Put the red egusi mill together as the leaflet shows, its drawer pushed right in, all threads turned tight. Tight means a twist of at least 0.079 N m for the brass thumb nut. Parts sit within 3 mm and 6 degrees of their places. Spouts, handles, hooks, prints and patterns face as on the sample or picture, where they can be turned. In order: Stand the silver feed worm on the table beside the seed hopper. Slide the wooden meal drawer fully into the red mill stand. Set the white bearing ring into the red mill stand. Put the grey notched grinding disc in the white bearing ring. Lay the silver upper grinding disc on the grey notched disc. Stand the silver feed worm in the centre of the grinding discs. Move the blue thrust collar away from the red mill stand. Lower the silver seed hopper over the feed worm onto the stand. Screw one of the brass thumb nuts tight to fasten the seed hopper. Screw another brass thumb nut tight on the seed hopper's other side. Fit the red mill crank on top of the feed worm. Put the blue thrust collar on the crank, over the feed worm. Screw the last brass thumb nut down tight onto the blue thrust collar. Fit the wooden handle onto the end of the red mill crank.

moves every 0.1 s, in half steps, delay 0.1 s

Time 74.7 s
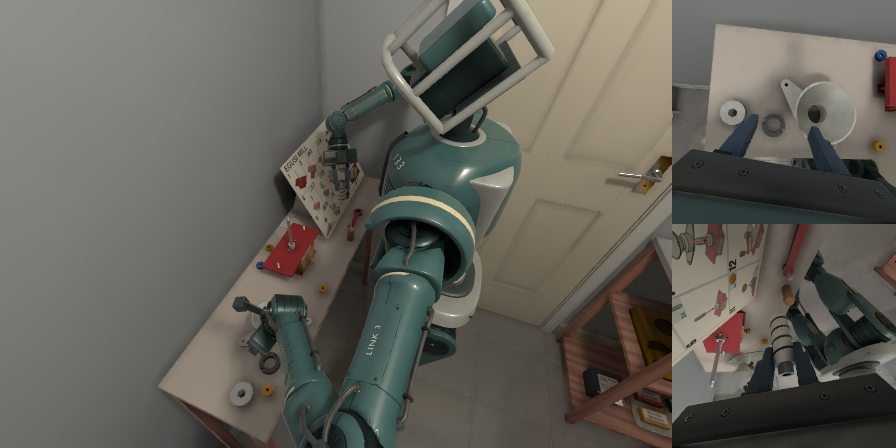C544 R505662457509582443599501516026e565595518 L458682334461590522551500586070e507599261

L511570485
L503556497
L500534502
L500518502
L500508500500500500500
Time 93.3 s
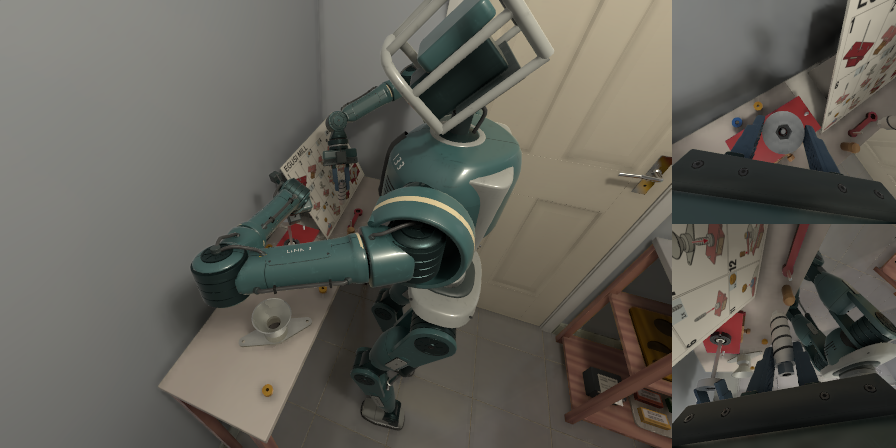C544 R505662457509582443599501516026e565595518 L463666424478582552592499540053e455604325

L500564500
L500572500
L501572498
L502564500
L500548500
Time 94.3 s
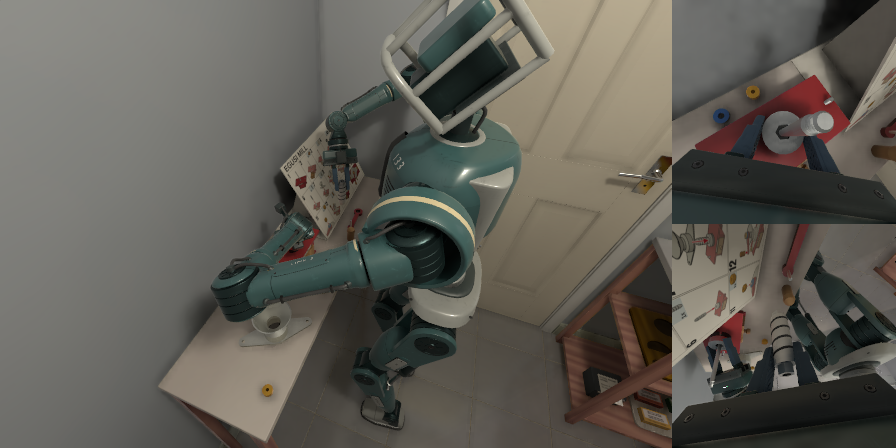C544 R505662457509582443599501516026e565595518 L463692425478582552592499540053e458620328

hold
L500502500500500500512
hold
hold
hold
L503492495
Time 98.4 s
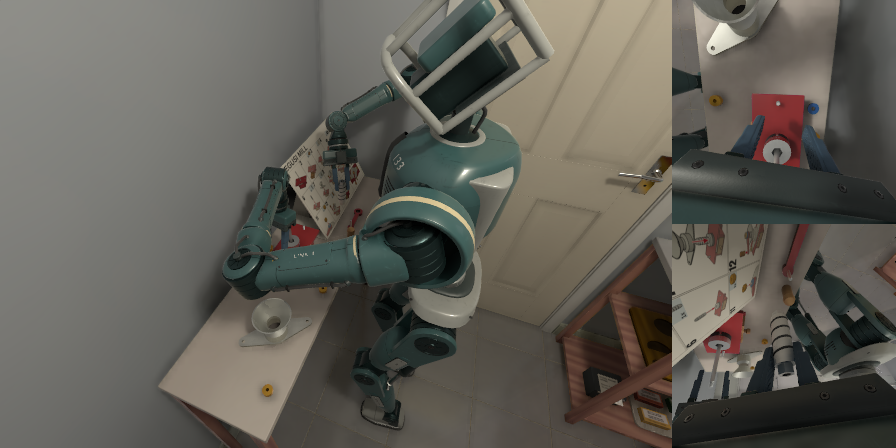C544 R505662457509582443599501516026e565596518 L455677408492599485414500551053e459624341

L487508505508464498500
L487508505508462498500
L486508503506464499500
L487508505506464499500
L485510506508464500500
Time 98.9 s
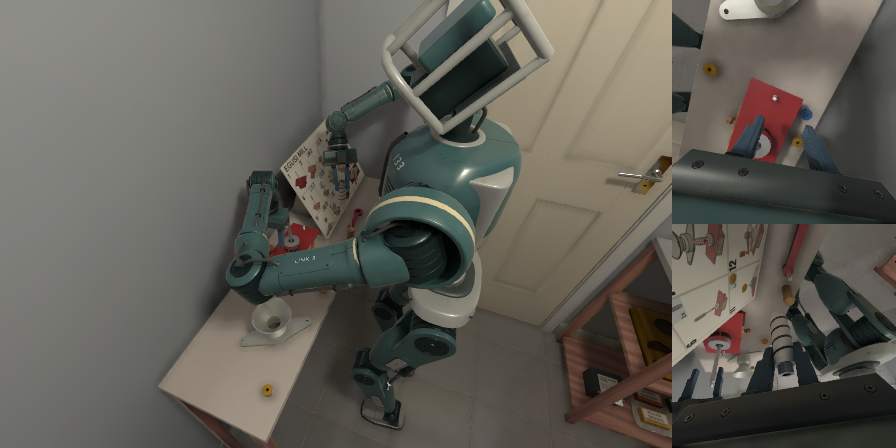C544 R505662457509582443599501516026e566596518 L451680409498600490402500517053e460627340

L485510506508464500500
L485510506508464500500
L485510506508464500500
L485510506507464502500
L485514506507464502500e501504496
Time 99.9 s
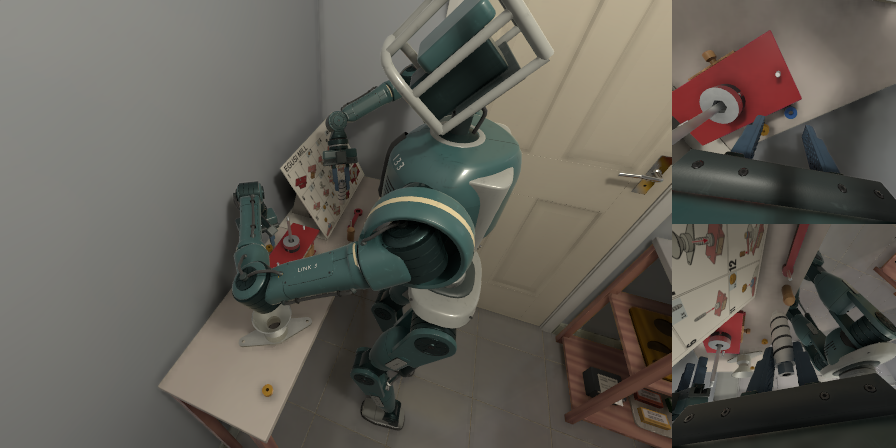C544 R505662457509582443599501516026e566596518 L442686413498600504414500449053e463632338

L483520506505464505500
L483526504505464505500
L483530504505464505500
L487538505505472505500
L488546503
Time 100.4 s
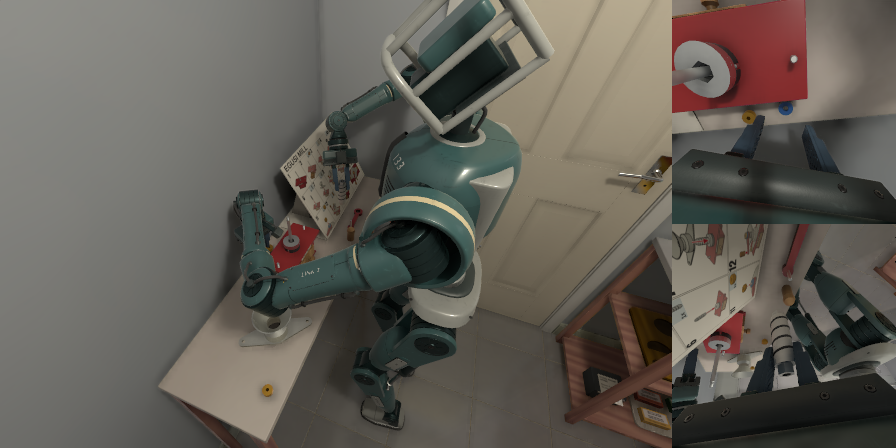C544 R505662457509582443599501516026e566595518 L438693414492599507436500423053e466638339

L492542502
L496524501
L498510500500500500500
L500504500
hold
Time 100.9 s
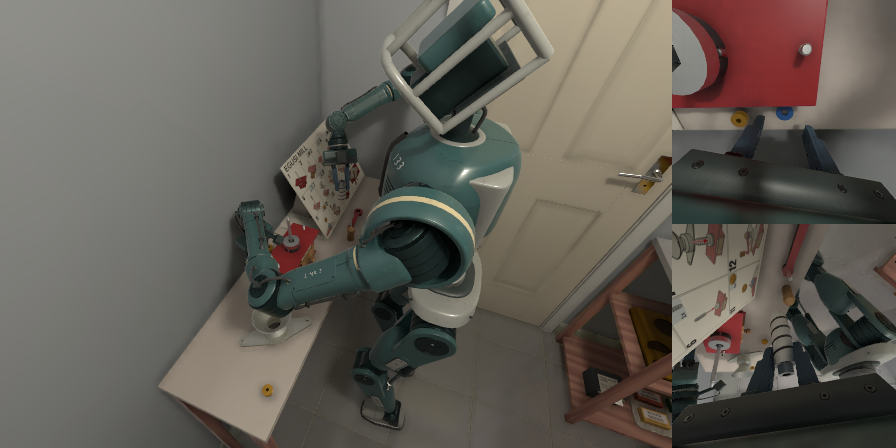C544 R505662457509582443599501516026e565595518 L436701414490599508441500420053e468641341

hold
hold
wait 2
L500512500
L498528500
L499538502
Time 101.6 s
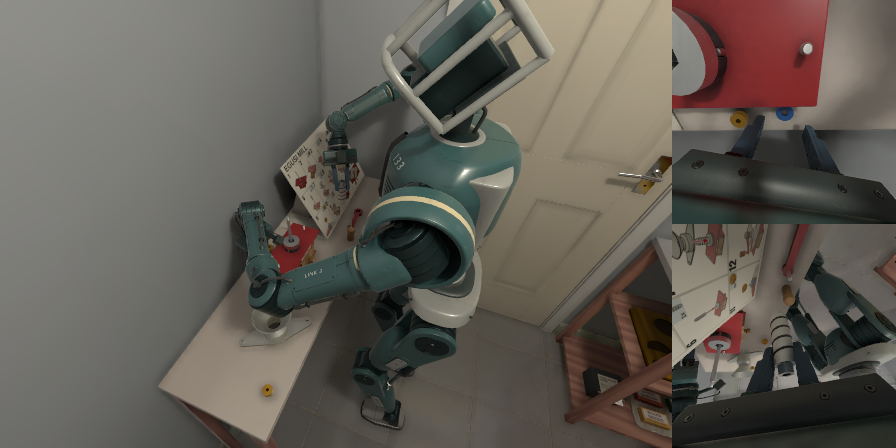C544 R505662457509582443599501516026e565595518 L436702414490599508441500419053e468641341

L498538500
L500532500
L502520500
L500510500
hold
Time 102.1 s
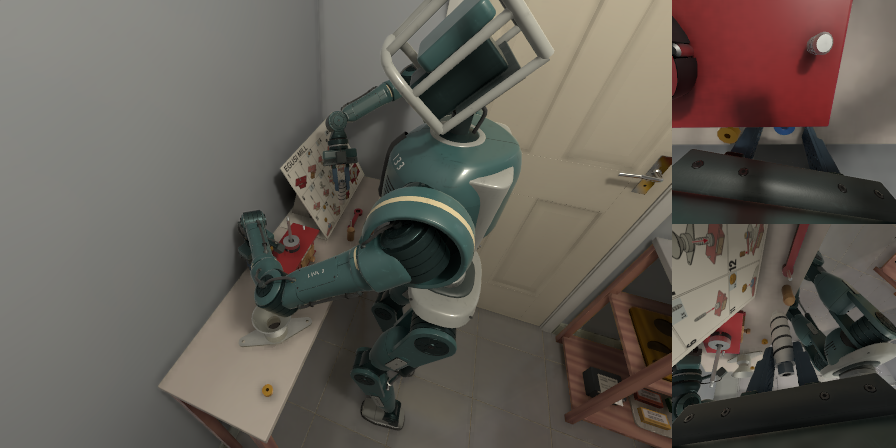C544 R505662457509582443599501516026e565595518 L435711415490599507441500420053e470644343

hold
L502498500500500500471
hold
L500500500
hold
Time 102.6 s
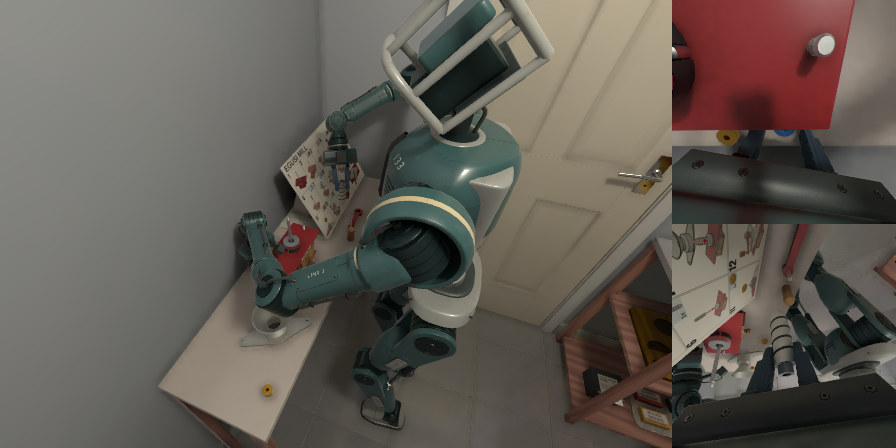C544 R505662457509582443599501516026e565595518 L436711415490599508441500420040e470644343

hold
hold
hold
L500500500500500500495
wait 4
L500484500
L500466498
L499444494500498500500
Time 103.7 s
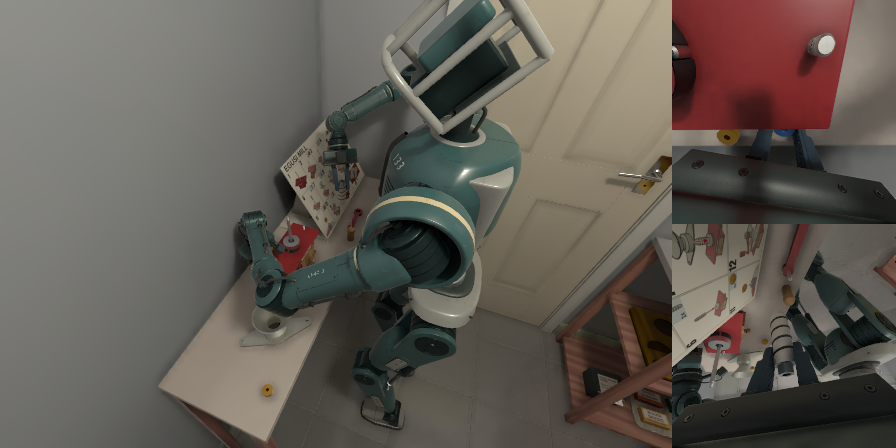C544 R505662457509582443599501516026e565595518 L436710415490599507441500420028e470644343

L500428482500496500500
L499434453500488500500e482478449
L501452426498482500500
L500474407500478498500
L501494403500476498500
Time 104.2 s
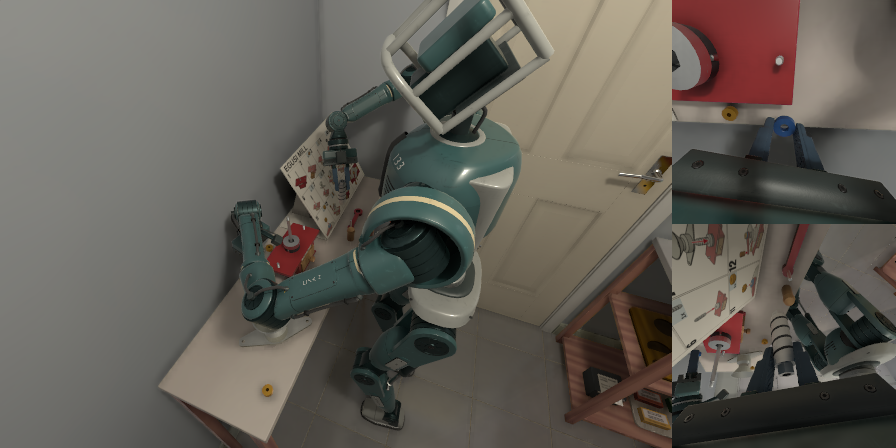C544 R505662457509582443599501516026e566596518 L435694405489599506447500415028e466639331

L501522411500478500500
L501546426500482500500
L500560459
L499564488498498500500
L500552500
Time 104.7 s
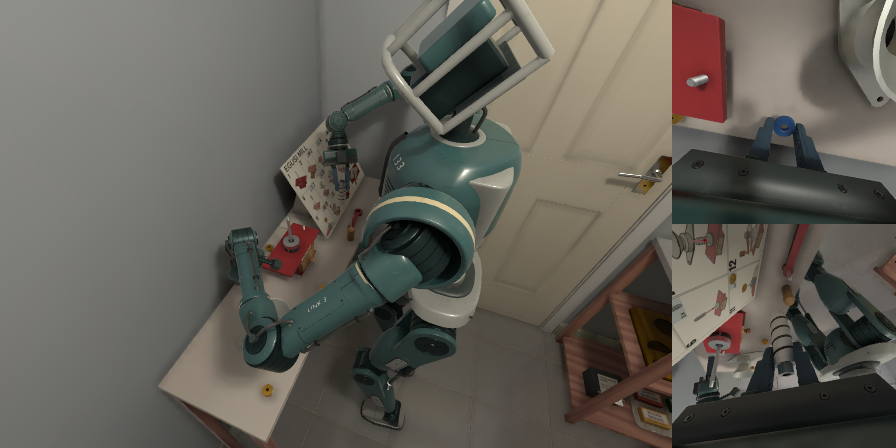C544 R505662457509582443599501516026e566596518 L436702384489599505463500407028e471641313

L500534500
L502522500
L500516500
L500510500
L500504500
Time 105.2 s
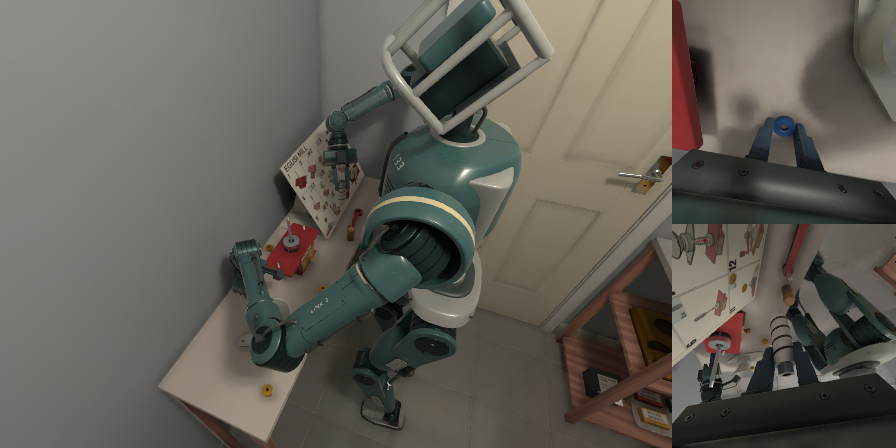C544 R505662457509582443599501516026e566595518 L436711384488599504463500407028e473645315

hold
hold
R493486496 L500502500500498500513
R485472489 L500498500
R470458476 L500486498502502500500
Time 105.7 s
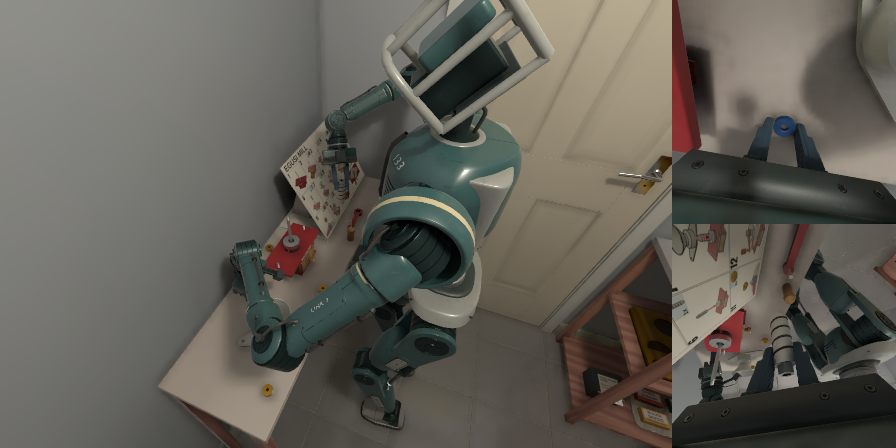C544 R504660456508582443599501516026e565595518 L436711384488599504463500407034e473645315

R454450462 L501470494503506497500e492482483
R441450452 L502456483509512494500
R434452446e422474476 L503450470514518490492
R431456443e421472470 L504452466518522488500
R430462441500502500500e419478464 L506456464517526486492
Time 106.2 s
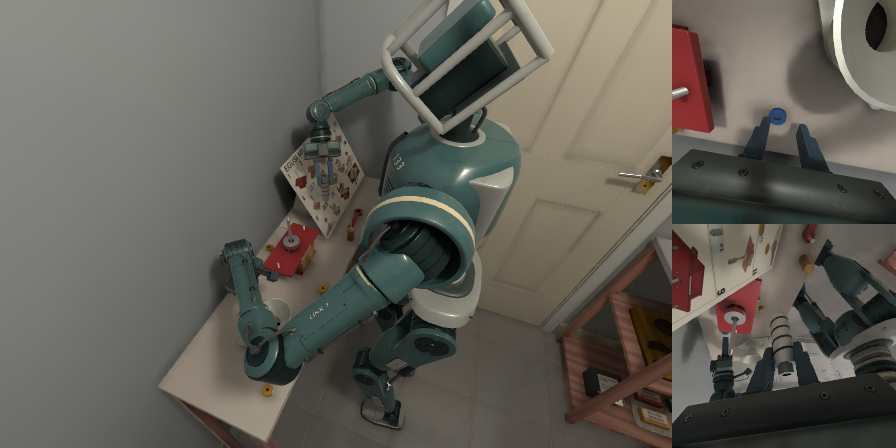C544 R490648444509582443599500516026e550590514 L436701380495599513454509412033e473640308

R428470439e420482458 L508460463517526484495
R428476439 L508464463516526482500
R428484441 L507466461516526482500
R434494446 L507466461514526482500
R449504459 L509468461514526480500
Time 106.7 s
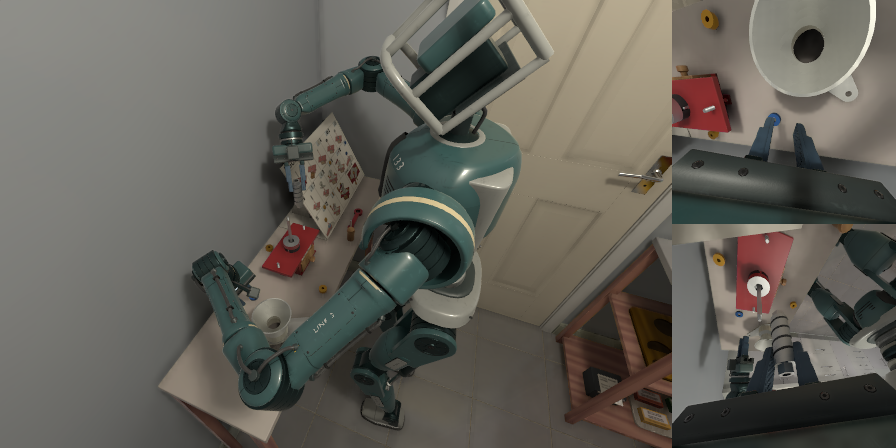C544 R470642428509582443599500516026e528586502 L438691369515595527437531429028e475633296

R467512473 L506468457514524480500
R482512486 L510468454513524478500
R491508496 L511470452511526479500
L510474446509524479500
R500500500 L509478442507522480500
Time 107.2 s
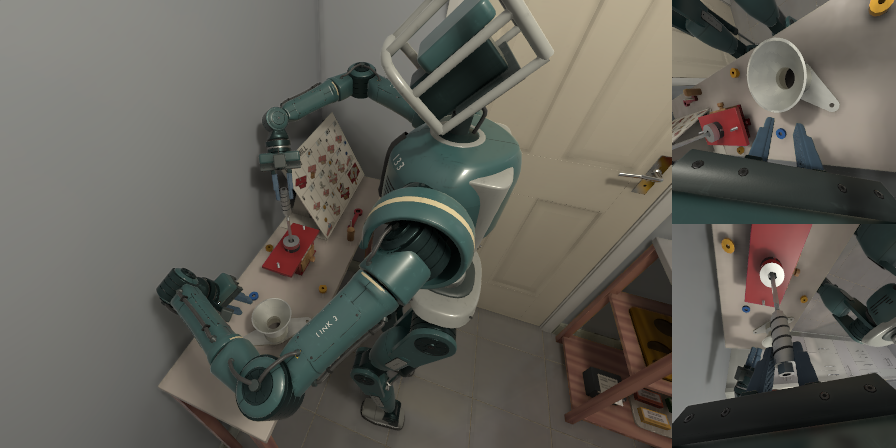C544 R463644422509582443599500515026e520588495 L441682355542585532430553451028e476629291

L509492451506518484500
L508504463503512489500
L507508476502508493500
L503506487
L503504495
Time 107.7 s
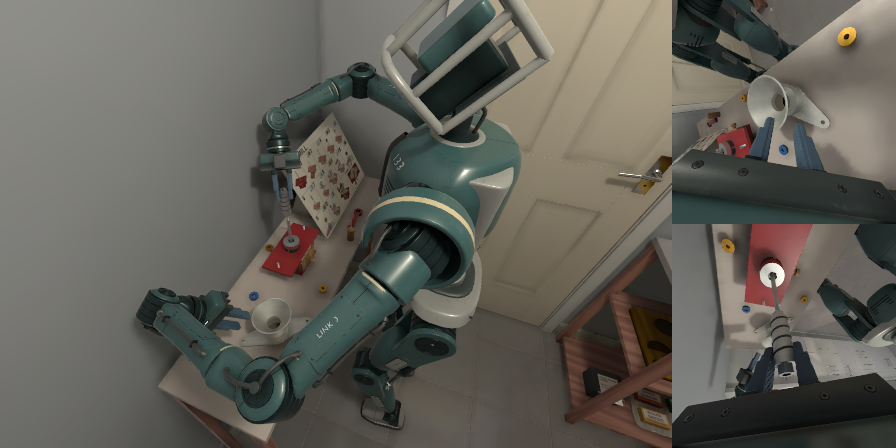C544 R463644422509582443599500515026e520588495 L443681346553579531431561461028e476628290

hold
hold
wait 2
R500508502
R500518502499502502500
R500526502e500506502
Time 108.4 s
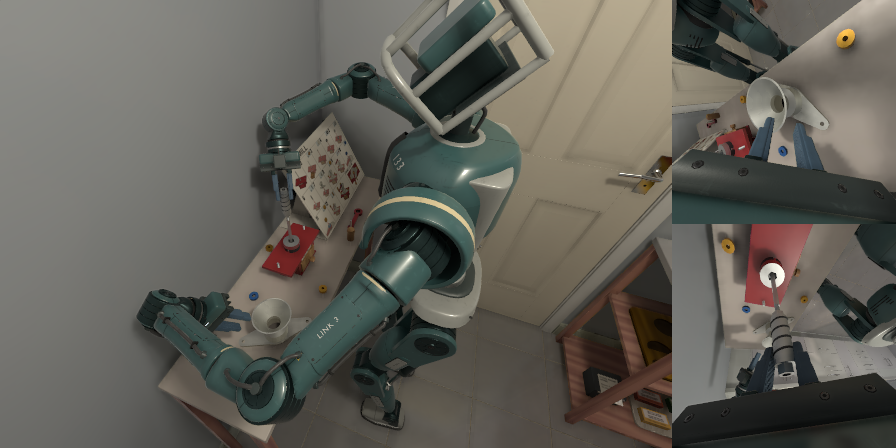C544 R463645422509582443599500515026e520588495 L443682346553579530431561461028e476629290

R500532502
R500544500502500500500
R499562502
R500572502
R500578502502500501500
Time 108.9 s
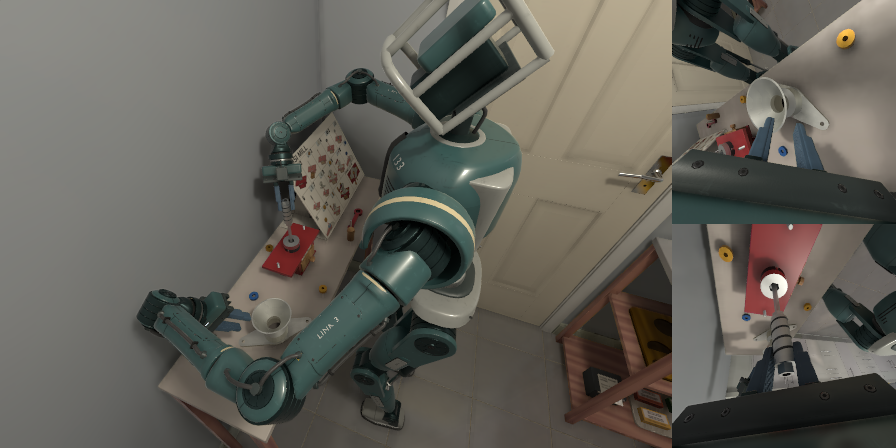C544 R463656422508582443599501514026e519593495 L443682346553579530431561461028e476629290

R500568502
R500554502e489520488
R499538502502500500500e491512490
R500524502
R500518502498500500500
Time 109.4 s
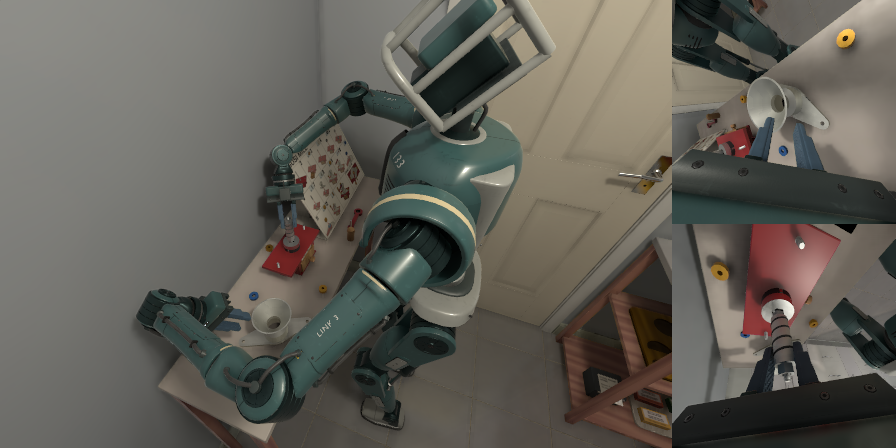C544 R463673422508583444599501515026e517601492 L443681346553579530431561461028e476628290

R500514502496500499500
hold
R501508504
hold
hold
R501508504500500500512
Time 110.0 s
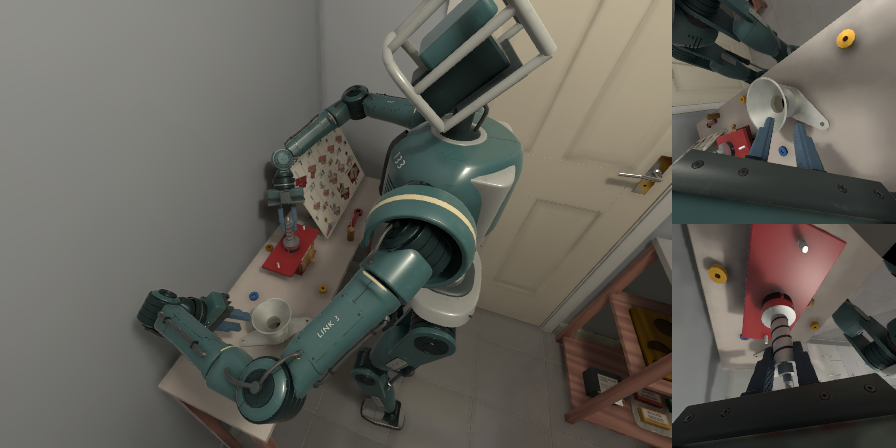C544 R463676422508582443599501515026e517604492 L443682346553579530431561461028e476628290

hold
R500504500
hold
R499490504
R497476515
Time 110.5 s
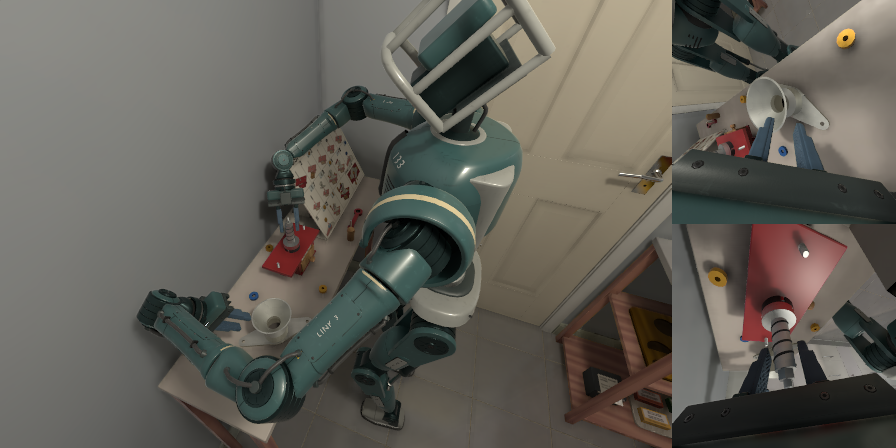C544 R463677423507582443599501514038e517604493 L443682346553579530431561461028e476628290

R498464525504496499513
R501460531511490502500
R497480523517484504500
R492514510522478505500
R484538502524474507500
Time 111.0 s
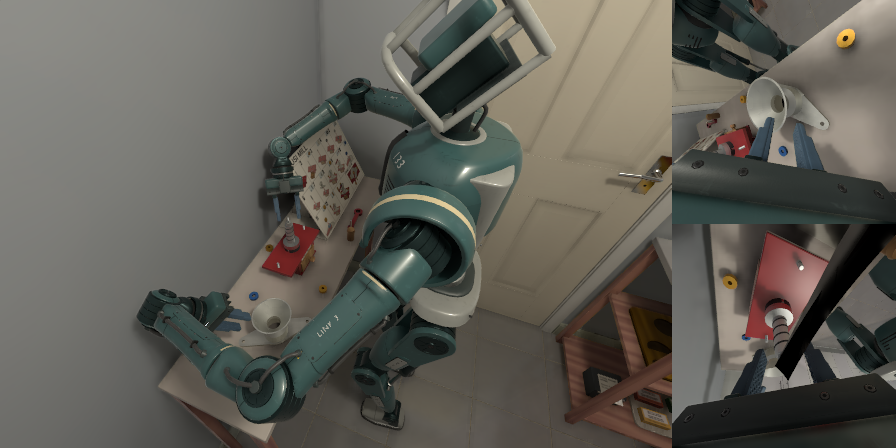C544 R463669429510586450598501521051e517599494 L443681346553579530431561461028e476628290

R478544503527474508500
R474542504527474510500e464496451
R473538507526474512500e466494453
R471536509524474515500
R469534509524474515500
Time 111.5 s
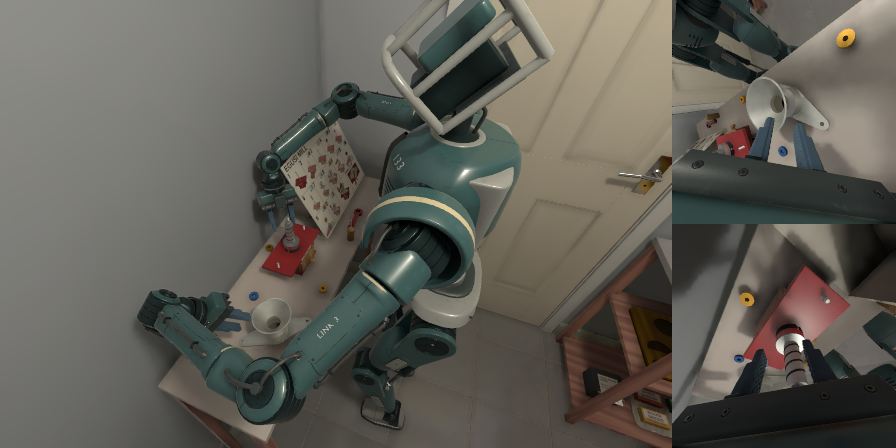C544 R457680430512596475589501545051e508598481 L443682346553579530431561461028e476629290

R469536509522474515500
R467536508523472517500
R465536508521474518500
R463538509521476518500
R465538508516478517500
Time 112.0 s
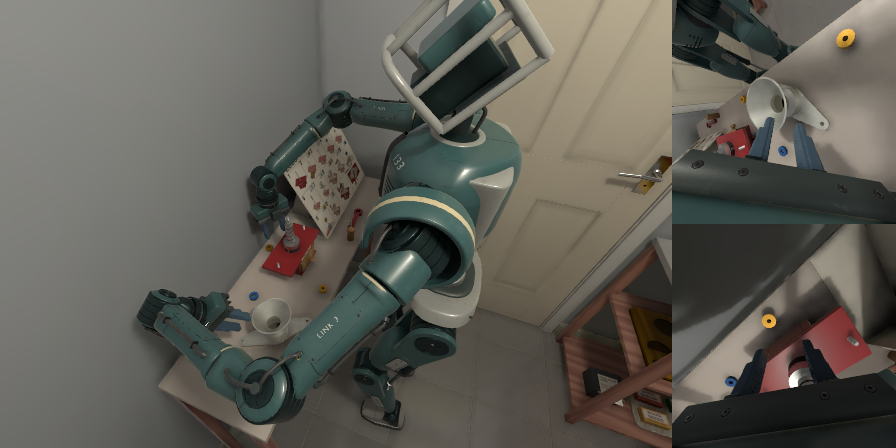C544 R448690432501600498575501566051e503601470 L443682346553579530431561461028e476628290

R468534506513482513500
R476528504509488510500
R484518502504494507500
R492508502
hold
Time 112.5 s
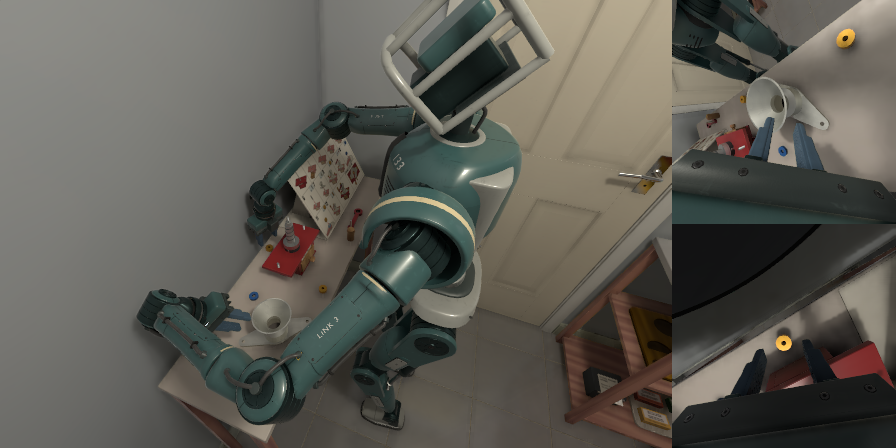C544 R440698434489599508564501576051e501606464 L443682346553579530431561461028e476628290

R500500500500500500500
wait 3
R500514500
R500530498
R500538498
R500540500
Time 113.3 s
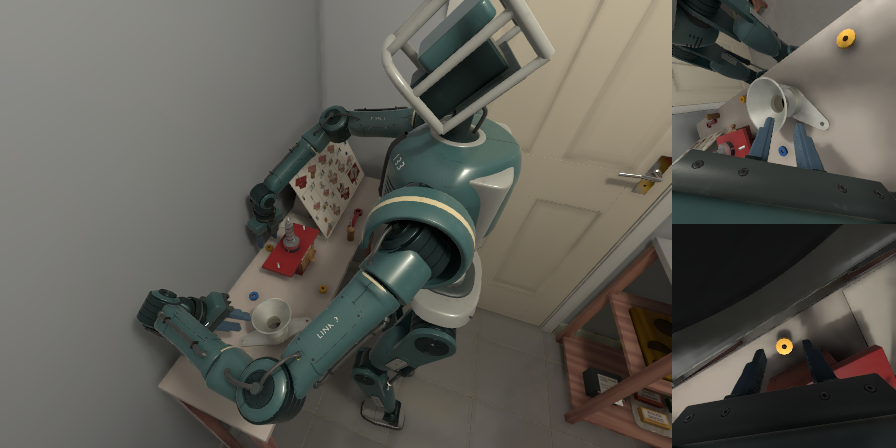C544 R440702434489599508565501576051e501609463 L443682346553579530431561461028e476628290

R500532500
R500522500
R500510500
hold
hold
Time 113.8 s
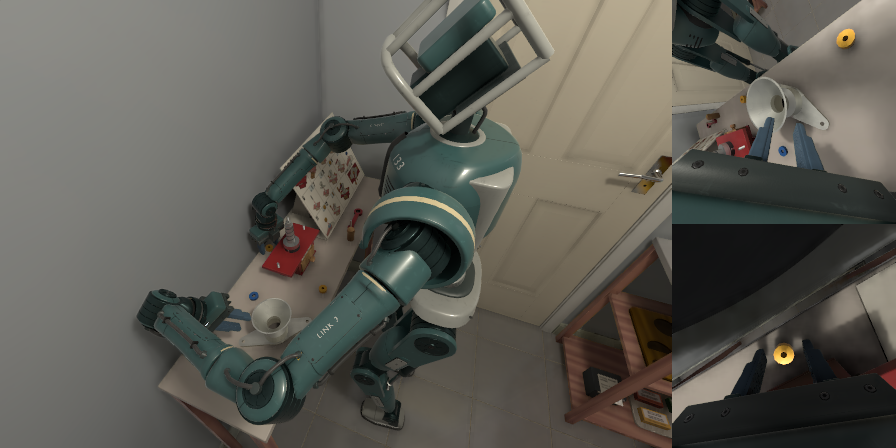C544 R440709434489599508564501576051e501615460 L443682346553579530431561461028e476628290

R500500500500500500472
hold
hold
hold
hold
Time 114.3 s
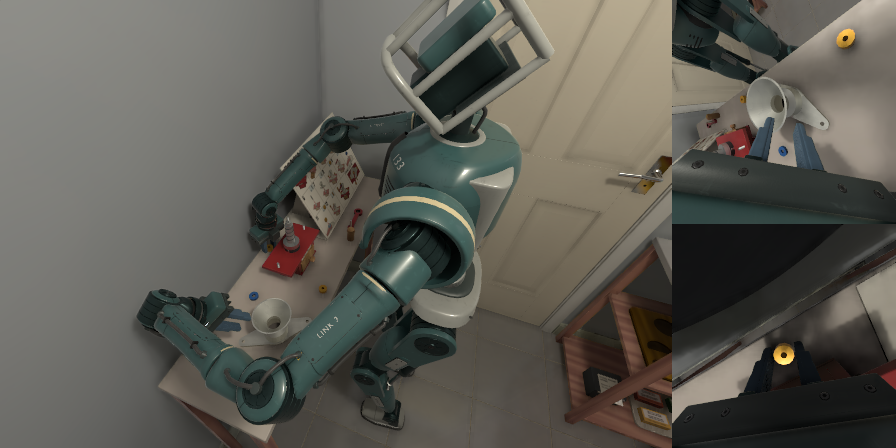C544 R440709434489599508564501576026e501615460 L443682346553579530431561461028e476628290

hold
hold
R500500500500500500495
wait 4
R504484499 L505510505
R511464502 L511520510
R520440506500504500500 L518532514
R531424511500508500500 L522538515
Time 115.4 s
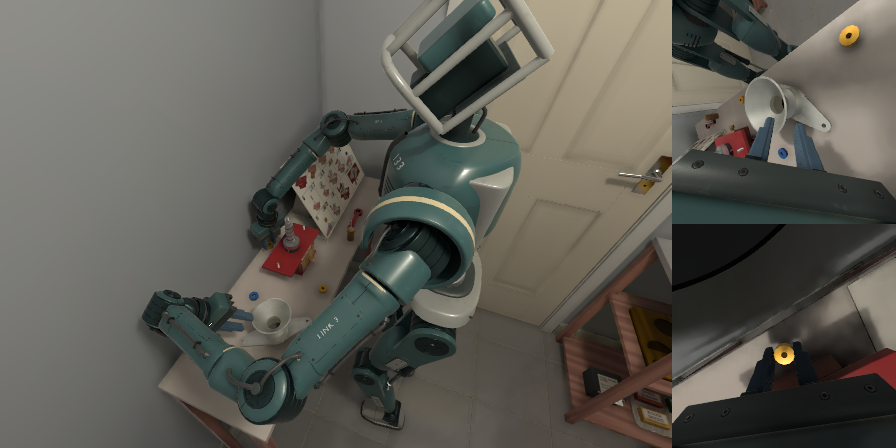C544 R442704434489599508565501576026e501611463 L444685348553579530431561461028e477629290

R541414517500510500500 L524534513
R548412521500512498500 L519528510
R556412526500516498500 L514522509
R559418531500516498500e535428551 L510514506500500500495
R564422534500516498500 L505506503
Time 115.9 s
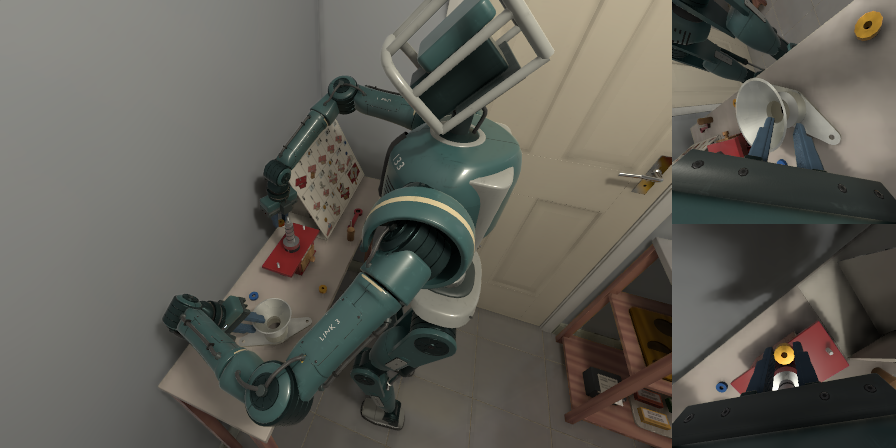C544 R454681439489599509573501568026e506592478 L449693351553579530431561461028e479633290

R567424537501518498500 L502502500500500500495
R570430541502518500500 L500500500500500500495
R572436544500518500500 L500500500500500500495
R575442548500516498500 L500500500500500500495
R578448549500514498500e576462550 L500500500500500500495
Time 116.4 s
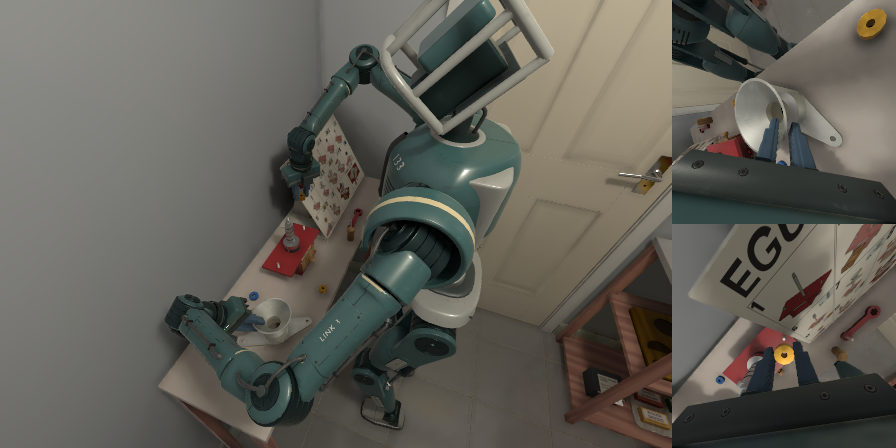C544 R473662450491599511583502556026e521576493 L450693351553579530431561461013e479633290

R576462552500514498500e579470547 L500500500500500500496
R570474551500512498500 L500500500500500500497
R552486545501508498500 L500500500500500500497
R533496535e544512529
R514500517
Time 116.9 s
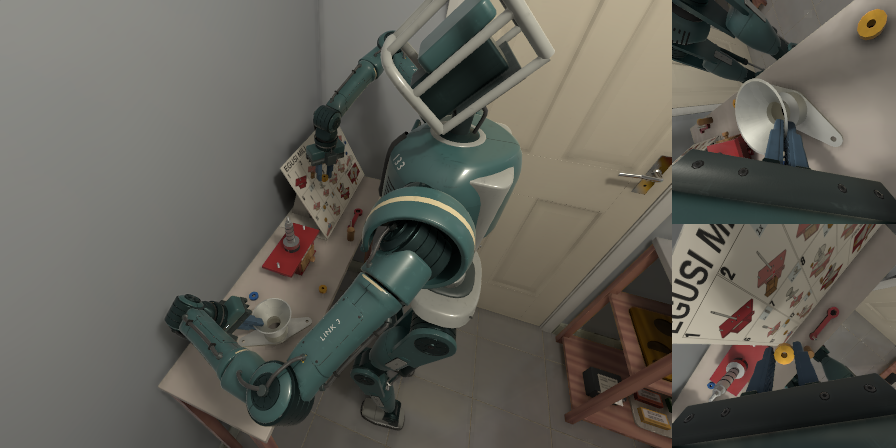C544 R491654463493599511588501548026e541570505 L450693351553579530431561461004e479633290

hold
L500500500500500500497
hold
L500498500
L503486505
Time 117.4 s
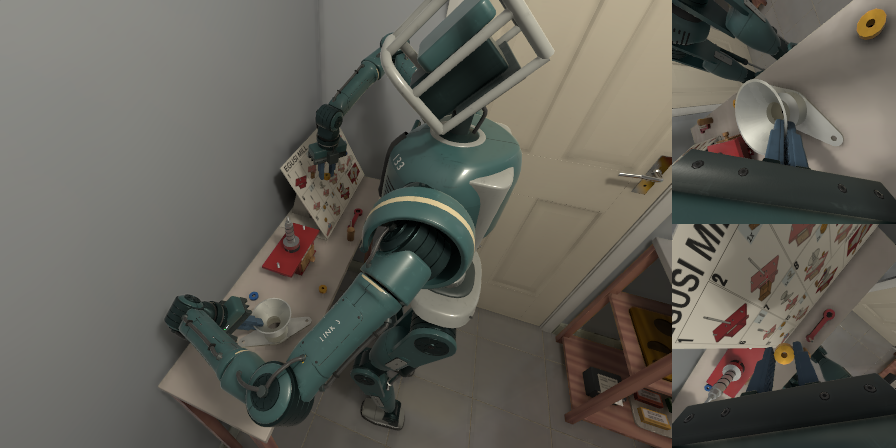C544 R492654464493599512588500548026e544572507 L450693351553579531431561462004e479633290

L509468512500494498500
L518440524500488498500
L527420535501482498500e508470471
L532414548502476500500e506468474
L532414556501472498500e505474478
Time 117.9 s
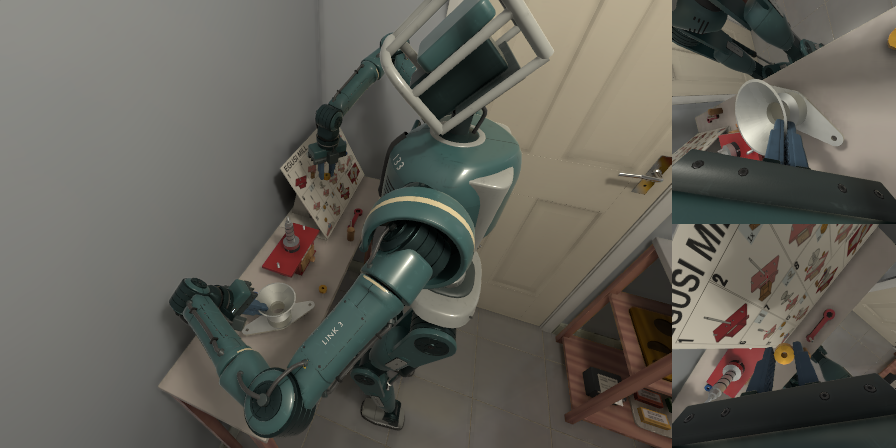C544 R492654464493599512588500548026e544572507 L455680357549580535435561454004e480629286

L531414562503470497500
L529418567503466497500
L523422571501466498500
L520424573501466498500
L515430581502466500500
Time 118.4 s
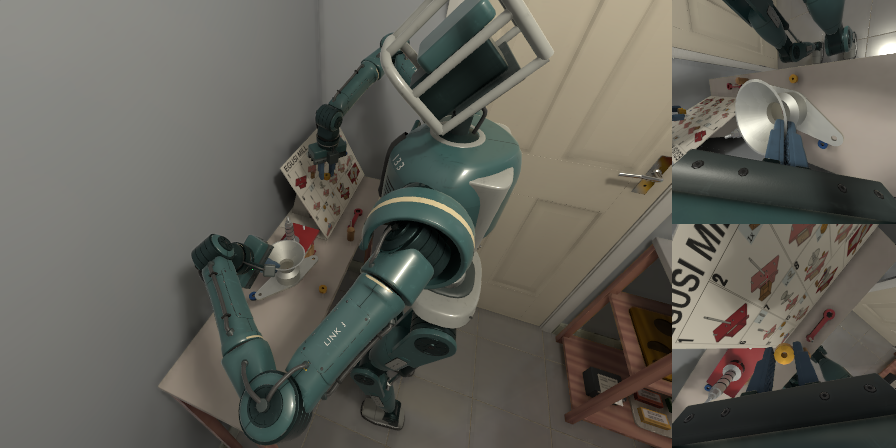C544 R492654464493599512588500548026e544572507 L462659375536580548453560436004e480624283

L512434585504466499500
L507438589503466497500
L502444592503468497500
L496456594504472499500
L491468589502476500500
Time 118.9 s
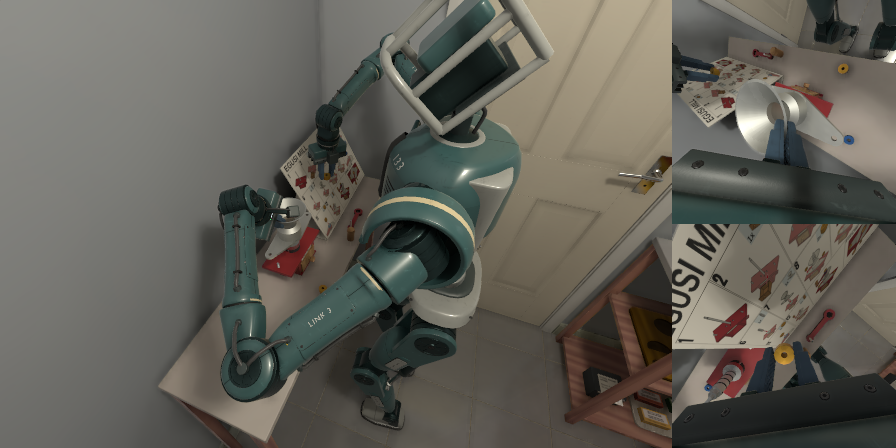C544 R492654464493599512588500548026e544572507 L464643399519579558474561425004e470625297

L488486571501482498500
L488498552503490497500
L492504529504496499500
L495502512
L499500502502498500500
